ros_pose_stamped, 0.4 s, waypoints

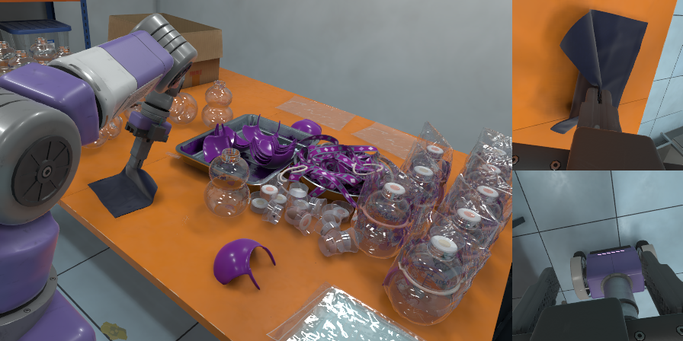R 492 31 934, 0 0 -100, 0 -100 0, 94. L -312 562 798, -6 -41 -91, -12 -90 42, 2. Camera 392 72 1290, -49 71 -50, 78 62 12
right_pose: {position: {x: 0.4922, y: 0.0308, z: 0.9336}, orientation: {x: -1.000, y: 0.000, z: 0.000, w: 0.000}}
right_gripper: {position: 0.0940}
left_pose: {position: {x: -0.3124, y: 0.5618, z: 0.7978}, orientation: {x: 0.975, y: -0.066, z: -0.014, w: 0.214}}
left_gripper: {position: 0.0025}

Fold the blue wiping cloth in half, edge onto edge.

left_pose: {position: {x: -0.3135, y: 0.5479, z: 0.7899}, orientation: {x: 0.978, y: -0.067, z: -0.010, w: 0.199}}
left_gripper: {position: 0.0000}
